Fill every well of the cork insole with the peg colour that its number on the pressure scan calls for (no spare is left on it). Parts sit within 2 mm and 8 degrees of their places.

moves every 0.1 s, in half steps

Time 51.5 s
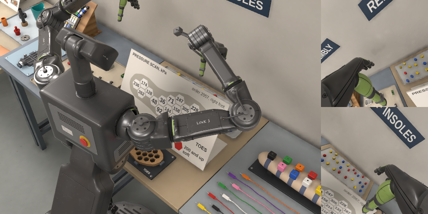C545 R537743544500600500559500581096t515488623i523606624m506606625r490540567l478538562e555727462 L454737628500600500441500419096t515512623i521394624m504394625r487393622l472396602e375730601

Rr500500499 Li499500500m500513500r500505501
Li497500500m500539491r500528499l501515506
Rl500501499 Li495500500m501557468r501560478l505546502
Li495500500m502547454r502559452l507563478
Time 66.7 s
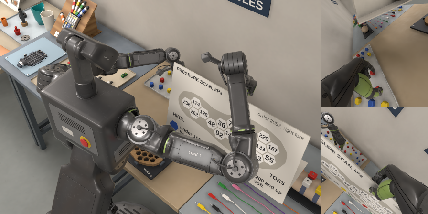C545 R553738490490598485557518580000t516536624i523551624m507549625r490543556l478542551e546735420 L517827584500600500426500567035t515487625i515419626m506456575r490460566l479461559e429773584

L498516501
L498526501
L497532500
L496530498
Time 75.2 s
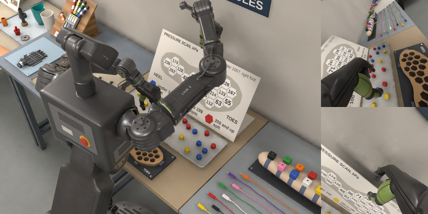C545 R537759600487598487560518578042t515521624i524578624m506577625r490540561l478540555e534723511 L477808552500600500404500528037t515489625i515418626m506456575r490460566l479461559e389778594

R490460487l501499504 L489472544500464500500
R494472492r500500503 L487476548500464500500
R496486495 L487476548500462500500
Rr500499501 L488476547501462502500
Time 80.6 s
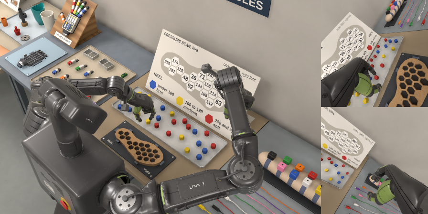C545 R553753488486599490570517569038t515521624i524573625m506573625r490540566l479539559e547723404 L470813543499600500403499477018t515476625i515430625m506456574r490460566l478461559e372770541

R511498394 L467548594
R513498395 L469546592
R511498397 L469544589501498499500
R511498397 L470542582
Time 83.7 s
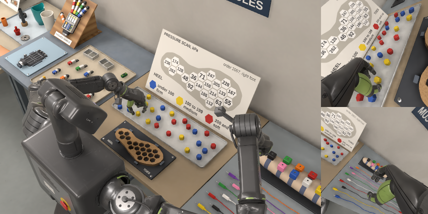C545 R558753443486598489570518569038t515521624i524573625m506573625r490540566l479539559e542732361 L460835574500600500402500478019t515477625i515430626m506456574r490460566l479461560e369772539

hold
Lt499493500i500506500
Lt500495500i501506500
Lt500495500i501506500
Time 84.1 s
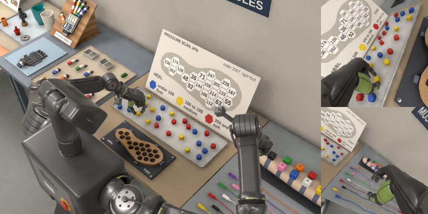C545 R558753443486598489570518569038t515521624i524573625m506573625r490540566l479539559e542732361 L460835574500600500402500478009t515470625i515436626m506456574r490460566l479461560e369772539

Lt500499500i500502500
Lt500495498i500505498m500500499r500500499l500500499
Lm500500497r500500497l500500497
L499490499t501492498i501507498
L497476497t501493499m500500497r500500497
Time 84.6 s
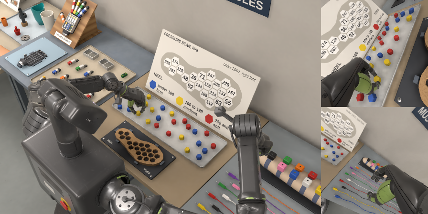C545 R558753443486598489570518569038t515521624i524573625m506573625r490540566l479539559e542732361 L460834574500600500402500478007t515469624i515438625m507456572r490460564l478461557e369772539

L496464490500502500500m500500497r500499497l501499498
L493458479500506500500m500500497
L487462462500514500500
L480472444500522500500
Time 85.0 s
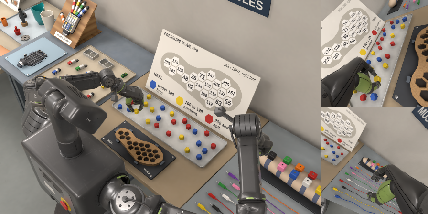C545 R558753443486598489570518569038t515521624i524573625m506573625r490540566l479539559e542732361 L458826568500600501401500486007t515469625i515438626m507456569r490459561l479460555e365768539

L474484427499528499500
L469494414497534500500
L471498413499534501500
L474500421500530500500
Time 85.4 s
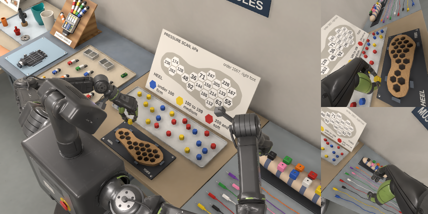C545 R558753443486598490570518569038t515521624i524573625m506573625r490540566l479539559e542732361 L452825552500600500400500507007t515469625i515438626m507456569r490459561l479460555e357765537

L478504437499524499500
L484506456497518500500
L490506473499510501500
L497502489500504500500
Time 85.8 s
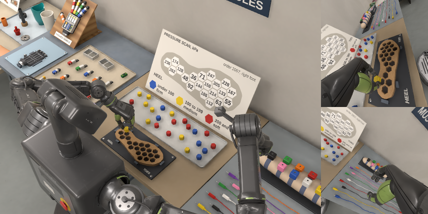C545 R558753443486598489570518569038t515521624i524573625m506573625r490540566l479539559e542732361 L449827542500600500402500521007t515469625i515438626m507456569r490459561l479460555e354764536

hold
hold
hold
L497508500
L494516500
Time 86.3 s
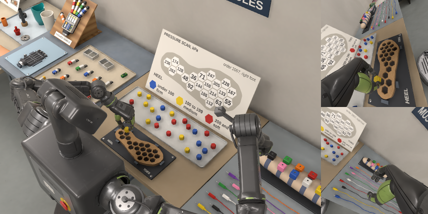C545 R558753443486598489570518569038t515521624i524573625m506573625r490540566l479539559e542732361 L449827542500600500402500521007t515469625i515438626m507456569r490459561l479460555e354764536

L494518500500502500500
L497518500
L499514501
L497510500
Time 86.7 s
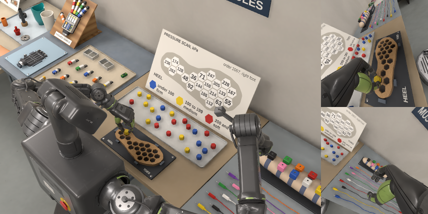C545 R558753443486598489570518569038t515521624i524573625m506573625r490540566l479539559e542732361 L448832542500600500402500522007t515469625i515438626m507456569r490459561l479460555e354765535

L499504499
hold
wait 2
L499500499t500497499i500503499
L499502499t499500500i500500501
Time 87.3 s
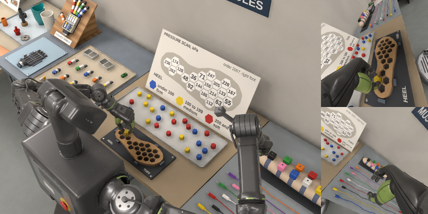C545 R558753443486598490570518569038t515521624i524573625m506573625r490540566l479539559e542732361 L448832542500600500402500522007t515469625i515438626m507456569r490459561l479460555e354766535

Lt500502500i500498500
Lt500504500i500496500
Lt501510500i500491499m500500501r500500501l500500501
Lt500508499m500500502r500500502l500500502
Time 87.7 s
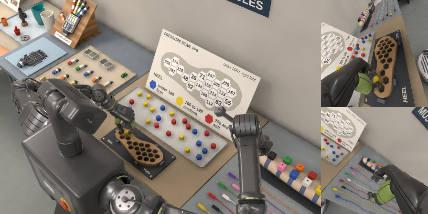C545 R558753443486598489570518569038t515521624i524573625m506573625r490540566l479539559e542732361 L448833542500600500402500522011t515472625i515435626m507456569r490459561l479460555e354766535

Lt500504500i500496500m500501503r500501503
Lm500501503r500501503l500500502
Lt500499500m500500503r500500502
Lr500500502
L500494500l500501501
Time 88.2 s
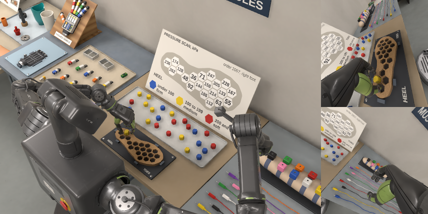C545 R558753443486598489570518569038t515521624i524573625m506573625r490540566l479539559e542732361 L448833542500600500402500522020t515477625i515429626m507457573r490460565l479460558e354766535

L499480499m500500501
L494468500
L476476507l500500501
L459490513
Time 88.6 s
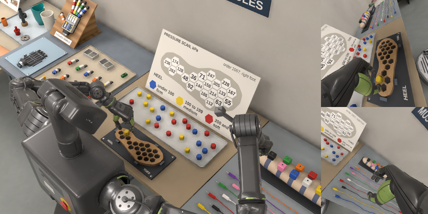C545 R559753443486598489570518569038t515521624i524573625m506573625r490540566l479539559e542732361 L446828543500600500402500522019t515477625i515429626m507457574r490460566l478461559e352763535

L468498510
L487502502
L499508499
L501514499
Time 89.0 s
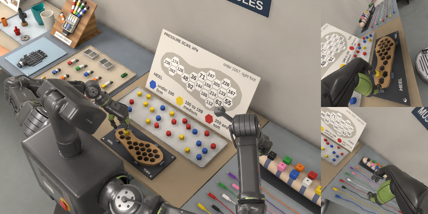C545 R558753443486598490570518569038t515521624i524573625m506573625r490540566l479539559e542732361 L442829545500600500402500522019t515477625i515429626m507457574r490460566l478460560e350761534

L501514499
L499516499
L497520497
L497520497i499499500
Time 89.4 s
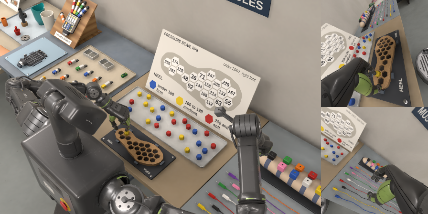C545 R558753443486598490570518569038t515521624i524573625m506573625r490540566l479539559e542732361 L443831545501600500402501522018t515477625i516432625m507457574r490460566l478460560e350762534

L497520497i499497501
Li499495501
Li499493502
Li499492502
L493516499i499491502
L493502499i499490502
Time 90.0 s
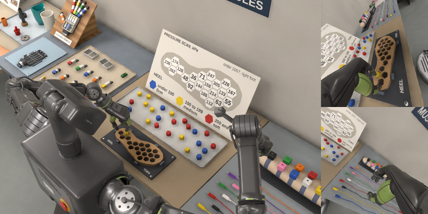C545 R558753443486598490570518569038t515521624i524573625m506573625r490540566l479539559e543732361 L444831544502600500402502522017t515477625i515434624m507457574r490460566l478460560e350763534

L496486499499502504500i499490502
L510482496i499491501
L524482490501504501500i500501500e520504511
L542488480501508501500i501505499
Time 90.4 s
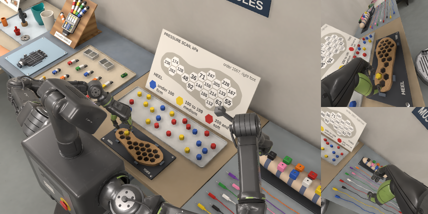C545 R558753443486598489570518569038t515521624i524573625m506573625r490540566l479539559e543732361 L446829543500600500403500524022t515477625i514424626m507457574r490460566l478460560e352762535

L561492475500510500500
L577496469500514500500
L586498466500514500500
L590498465500514500500
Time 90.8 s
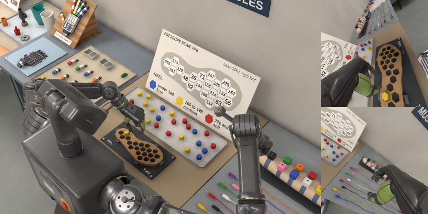C545 R558753443486598489570518569038t515521624i524573625m506573625r490540566l479539559e542732361 L462828537500600500405500533020t515477625i515429625m507457574r490460566l478460560e366771539

L590498465500516500500
L590498465501516499500
L589498464501514499500
L589496464501514499500
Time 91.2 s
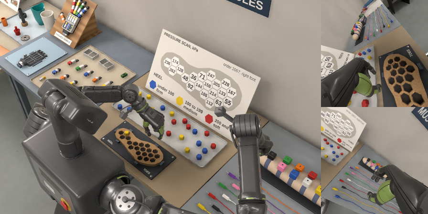C545 R559753443486598489570518569038t515521624i524573625m506573625r490540566l479539559e542732361 L482828530500600500410500543020t515477625i515429625m507457574r490460566l478460560e387778540

L589496466501516499500e599508493
L589498466500516500500e600502489
L589498466500514500500
L579502468501512499500
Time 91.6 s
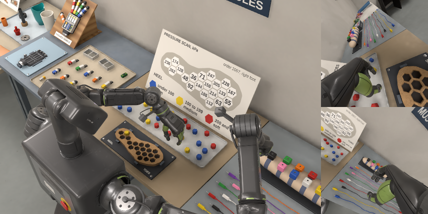C545 R559753443486598490570518569038t515521624i524573625m506573625r490540566l479539559e542732361 L500828523499600500415499552020t515477625i515429625m507457574r490460566l478460560e409780537

L566504475500512497500
L546512481500508497500
L528516488501504499500
L511510494
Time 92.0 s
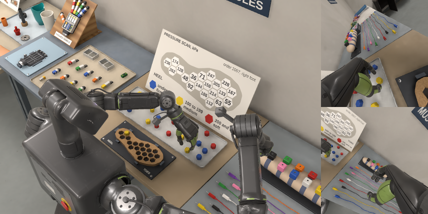C545 R559753443486598490570518569038t515521624i524573625m506573625r490540566l479539559e542732361 L514830518500600500419500559020t515477625i515429625m507457574r490460566l478460560e421780532

hold
L497498500
hold
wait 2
L497514503500502500500t500495500i500504500
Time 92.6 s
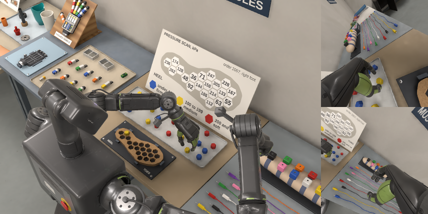C545 R559753443486598490570518569038t515521624i524573625m506573625r490540566l479539559e542732361 L515831518500600500419500559020t515477625i515429625m507457574r490460566l478460560e422781532

L496528504
L497522503t500495500i500504500
Lt500495500i500505500
L497498500t500495500
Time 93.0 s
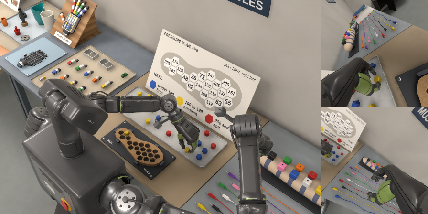C545 R559753443486598490570518569038t515521624i524573625m506573625r490540566l479539559e542732361 L515836519500600500420500560011t515471625i516433625m507457574r490460566l478460560e422782531

Li500505500
Lt500495500i500505500
Lt500498499i500502499
Lt500496498i500504498m500500498r500500498l501500498
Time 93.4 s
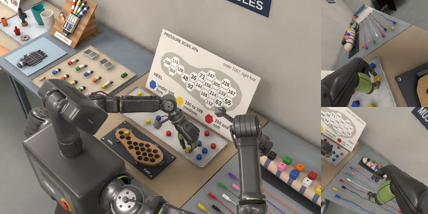C545 R559753443486598490570518569038t515521624i524573625m506573625r490540566l479539559e542732361 L515835518500600500420500560007t515469625i515436626m507457574r490460566l478460560e422782531

L497496500m500500497r500500497
L497484500t500494499i501506499l500500497
L494468500m500500497r500500497
L486460497500496500500m500500497l500500498
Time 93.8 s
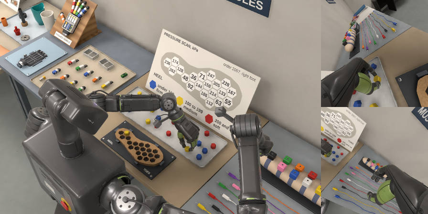C545 R559753443486598490570518569038t515521624i524573625m506573625r490540566l479539559e542732361 L514832518500600500420500560007t515468624i515437625m507457571r490460563l479460557e422781532

L474460495499492499500
L455470492499488499500r499499499
L439480491500482500500
L425490488500478500500e422498522
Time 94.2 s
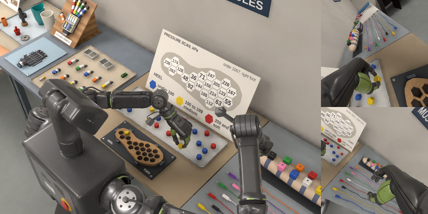C545 R559753443485598490570518569038t515521624i524573625m506573625r490540566l479539559e542732361 L506826517500600500414500552007t515468625i516437625m507457569r490459561l479460556e411780536

L416496485499476501500
L412498484499474501500
L414500483500474500500
L422500485500476500500
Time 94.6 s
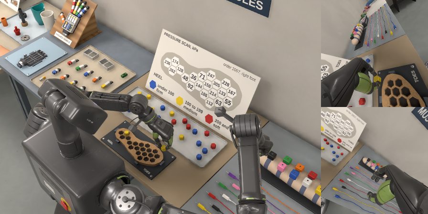C545 R559753443486598490570518569038t515521624i524573625m506573625r490540566l479539559e542732361 L487826514500600500406500534007t515468625i516437625m507457569r490459561l479460556e391780539

L433502488499480501500
L450504491499484501500
L467508493500490500500
L484514496500496500500
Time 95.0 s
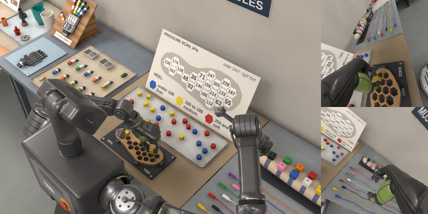C545 R558753443486598490570518569038t515521624i524573625m506573625r490540566l479539559e542732361 L477827512500600500403500523007t515468625i516437625m507457569r490459561l479460556e380780538

L494520500
L499520499
L499516499
L497510500
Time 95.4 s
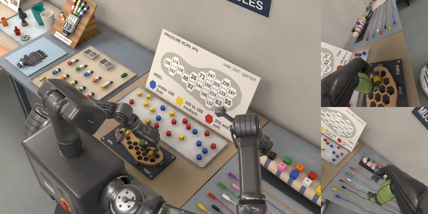C545 R559753443486598490570518569038t515521624i524573625m506573625r490540566l479539559e542732361 L476831512500600500402500522007t515468625i516437625m507457569r490459561l479460556e379782537

L497504500
hold
hold
L499500501t501496499i500504499
L499500501500502500500t500499500i500501500
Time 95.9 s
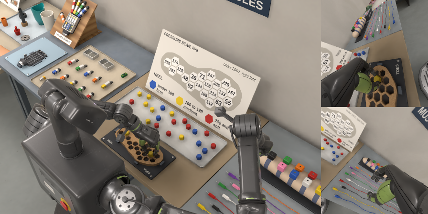C545 R559753443486598490570518569038t515521624i524573625m506573625r490540566l479539559e542732361 L476832512500600500403500522007t515468625i516437625m507457569r490459561l479460556e379782537

Lt500501500i500499500
L497500500t500503500i500497500
Lt500505500i500495500
Lt500509500i500492500m500500502r500500502l500500502
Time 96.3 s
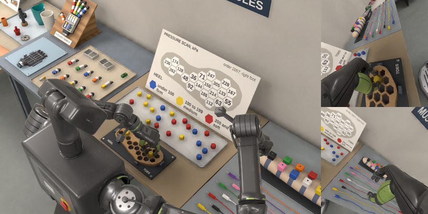C545 R559753443486598490570518569038t515521624i524573625m506573625r490540566l479539559e542732361 L476833512500600500403500523010t515470625i515435626m507457569r490459561l479460556e379782537

Lt500506500i500495500m500501503r500501503
hold
Lm499500504r500500502l500500502
Lr500500502
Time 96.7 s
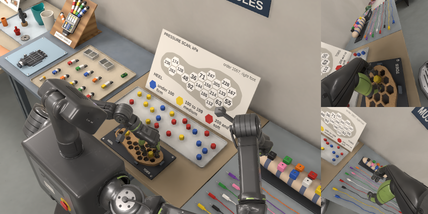C545 R559753443486598490570518569038t515521624i524573625m506573625r490540566l479539559e542732361 L476833512500600500403500523019t515477625i515429626m507458572r490460564l478460558e379782537

L499496499
L499484499m500499501l501500501
L496470501
L473476510
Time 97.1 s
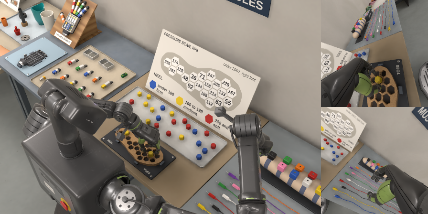C545 R559753443486598490570518569038t515521624i524573625m506573625r490540566l479539559e542732361 L476831512500600500403500523020t515477625i516429626m506457574r490460566l478461559e379781537

L455490515
L465500510
L486504503
L497510500
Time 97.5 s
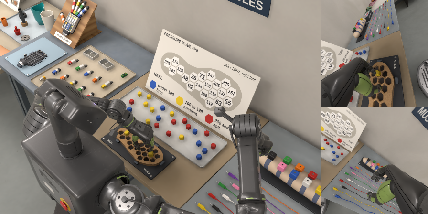C545 R558753443486598490570518569038t515521624i524573625m506573625r490540566l479539559e542732361 L470829514500600500403500523020t515477625i516429626m506456574r490460566l479461559e373778538

L500514500
L500514500i499500500
L499518499
L499522499i499497501
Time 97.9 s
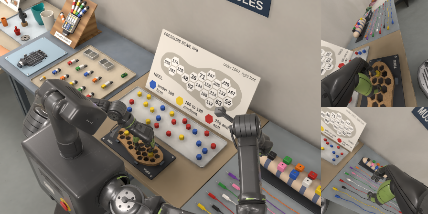C545 R559753443486598490570518569038t515521624i524573625m506573625r490540566l479539559e542732361 L470831514501600500403501523018t515477625i516432625m506456574r490460566l479461559e373779537

L497522500i499495501
L494520500i499494501
L494520500i499493502
Li499492502
Li499491502
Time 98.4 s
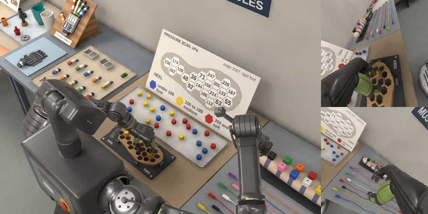C545 R558753443486598490570518569038t515521624i524573625m506573625r490540566l479539559e543732361 L471831514502600500403502523017t515477625i516434624m506456574r490460566l479461559e373779537

L493516502i498489502
L493502502
L497488500i498488502
L511482500500504503500
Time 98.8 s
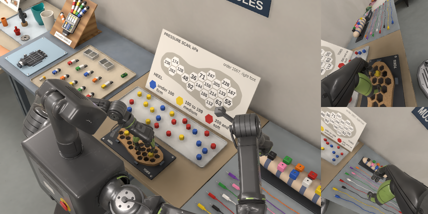C545 R559753443486598489570518569038t515521624i524573625m506573625r490540566l479539559e543732361 L471830514500600500403500523022t515477625i514423626m506456574r490460566l479461559e373779537

L527482495500508500500i500501500
L545488494500512500500i501506499
L565494494500514500500i501507499
L585496493500518500500
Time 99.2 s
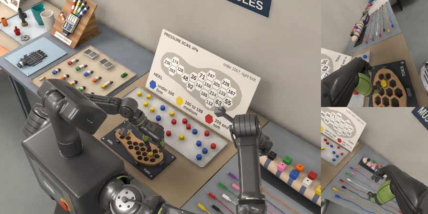C545 R558753443486598490570518569038t515521624i524573625m506573625r490540566l479539559e542732361 L483828513500600499406500533020t515477625i515428625m506456574r490460566l479461559e384781538

L596496490501520499500
L599498490501522499500
L597498489501522499500
L596496490501522499500
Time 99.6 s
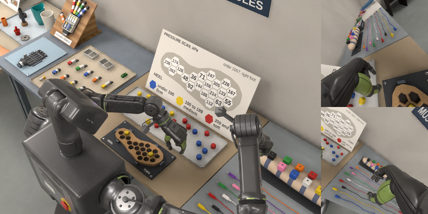C545 R559753443486598489570518569038t515521624i524573625m506573625r490540566l479539559e542732361 L505828511500600500412500548020t515477625i515429625m506456574r490460566l479461559e408782536

L595498492500522500500
L588500493500518500500
L573506493501516499500
L552512495500512497500
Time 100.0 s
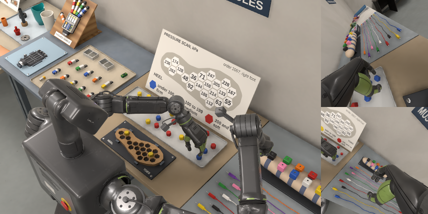C545 R559753443486598490570518569038t515521624i524573625m506573625r490540566l479539559e542732361 L523829509499600500420500560020t515477625i515429625m506456574r490460566l479461559e429780528

L533514498500508497500
L514510500
hold
hold
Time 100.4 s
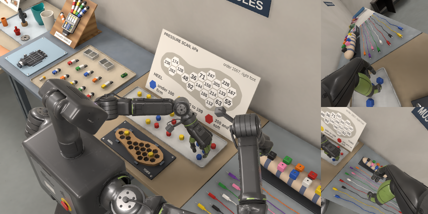C545 R559753443486598490570518569038t515521624i524573625m506573625r490540566l479539559e542732361 L527831509500600500422500562020t515477625i515429625m506456574r490460566l479461559e435780525

hold
hold
hold
L497514500t500494500i500505500
L497526500
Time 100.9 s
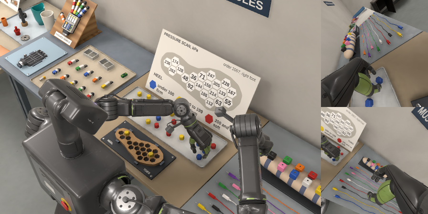C545 R559753443486598490570518569038t515521624i524573625m506573625r490540566l479539559e542732361 L527833509500600500421500562018t515476625i515430625m506456574r490460566l479461559e434780524

L497520500t500494500i500505500
Lt500495500i500505500
Lt500495500i500505500
Lt500495500i501505500
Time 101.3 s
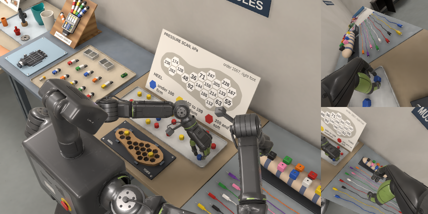C545 R559753443486598490570518569038t515521624i524573625m506573625r490540566l479539559e542732361 L527836509500600500421500562008t515469625i515436626m506456574r490460566l479461559e435781523

Lt500499500i500502500
Lt500495498i500505498m500500499r500500499l500500499
Li500505498m500500497r500500497l500500498
L497496500t500493498i501506498l500500497
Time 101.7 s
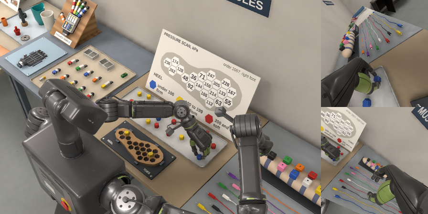C545 R559753443486598490570518569038t515521624i524573625m506573625r490540566l479539559e542732361 L527835509500600500421500562007t515468624i515437625m506456573r490460564l478460558e435781523

L497484500i501506499m500500497r500500497e502488507
L494470500500498500500m500500497r500499498l500500498
L484460499500496500500m500500497r500499498
L469460498500494500500
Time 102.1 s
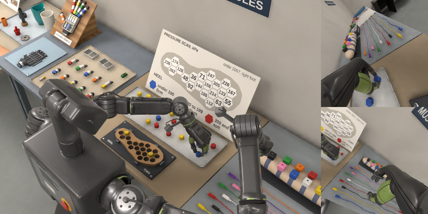C545 R559753443485598490570518569038t515521624i524573625m506573625r490540566l479539559e542732361 L525829509500600500420500560007t515468624i515437626m506456569r490459561l478460556e433779526

L448468499500490500500
L429482498500484500500
L414492497500480500500
L404496496499480501500
